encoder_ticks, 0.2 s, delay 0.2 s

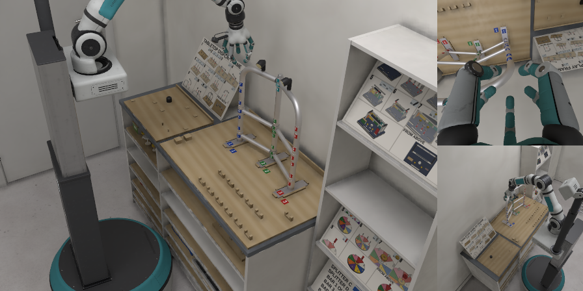R joints 6 31 95 9 45 -46, 668 -35 480, 17 10 -98, 82 54 20, 59, tips 0 -38 147, 36 -11 147, 22 30 146, -22 30 147, -35 -11 147. Torso joints 945. Base. Camera -231 -1771 1488, 34 72 -60, 91 -42 1
2118,2401,3129,2155,2559,1528,59,0,-38,147,36,-11,147,22,30,146,-22,30,147,-35,-11,147,945,0,0,2048

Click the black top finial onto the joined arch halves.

2011,2433,3216,2151,2438,1480,59,0,-38,146,36,-11,147,23,31,146,-22,30,146,-35,-11,147,945,0,0,2048
